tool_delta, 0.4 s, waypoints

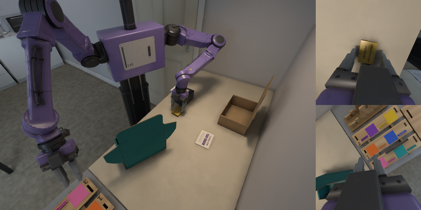R -303 484 191, 23 88 -42, -88 0 -47, 30. L 93 678 709, -12 98 -13, -76 0 65, 72. Base. Camera 725, -4 68 74, 100 6 0

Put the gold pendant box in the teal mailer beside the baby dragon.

R500500500 L494500527500500502500 B500500500
